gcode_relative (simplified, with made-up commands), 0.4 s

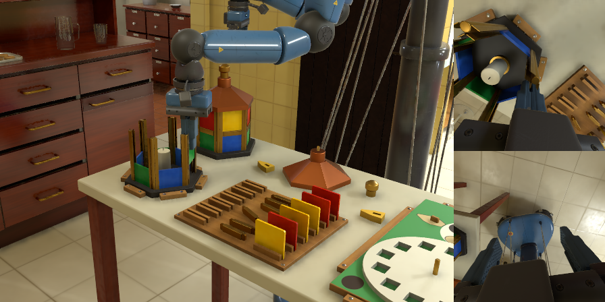R 449 -105 205, 0 0 -100, 0 -100 0, 94. L 383 492 97, 0 0 -100, -99 -11 0, 3. Base. Camera -33 1514 526, 28 -88 -38, -95 -31 1

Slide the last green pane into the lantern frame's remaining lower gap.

T2 G91 G1 X-0.9 Y-0.3 Z-38.0 A0.0 B0.0 C0.0 S0.0
